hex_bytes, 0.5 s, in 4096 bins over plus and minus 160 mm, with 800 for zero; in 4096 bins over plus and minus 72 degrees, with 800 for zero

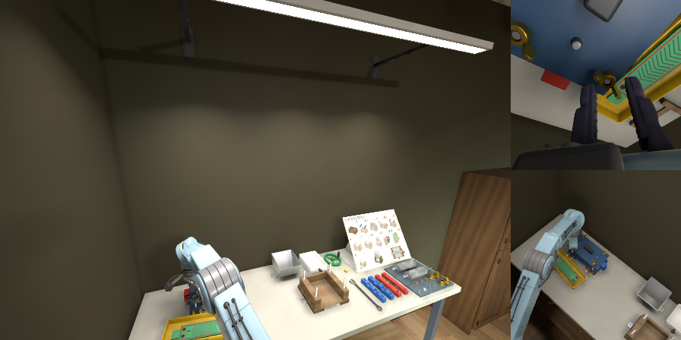R -272 665 623, 1 100 -1, 88 -1 -48, 26. Base. Camera 773, 0 21 98, 100 0 0

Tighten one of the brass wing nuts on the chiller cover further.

9C8A4B74E7FD7FB3ADAD2800800800
